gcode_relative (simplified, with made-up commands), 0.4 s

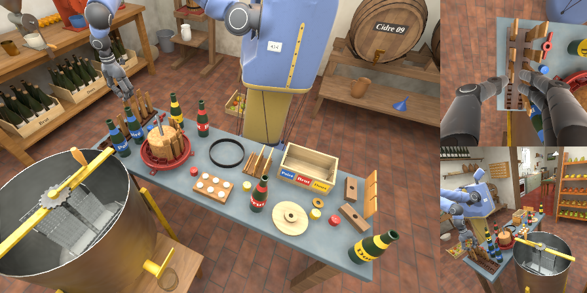R 403 -771 183, 1 3 -100, 27 96 3, 19, tips 0 -21 177, 15 19 178, -15 20 178. Base. Camera 1216 -144 824, -65 -10 -75, -17 99 1

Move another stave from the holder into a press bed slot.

G91 G1 X0.0 Y-1.4 Z-9.3 A0.2 B0.0 C-0.2 S18.2
